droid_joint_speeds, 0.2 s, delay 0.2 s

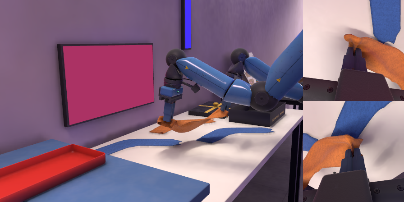R joints -31 17 108 0 -110 84, 492 33 138, 22 13 -97, -77 -58 -26, 4. L joints 8 30 89 0 -109 -5, 618 292 140, 16 2 -99, 6 -100 -2, 3. Torso joints 642. Base. Camera 75 1190 403, 56 -81 -18, -83 -56 -3

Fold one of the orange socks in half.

[-0.02, -0.02, 0.06, -0.01, -0.02, 0.01, 0.93, 0.00, -0.03, 0.09, 0.00, -0.04, 0.00, 1.00, 0.000, 0.113, 0.004, -0.05]
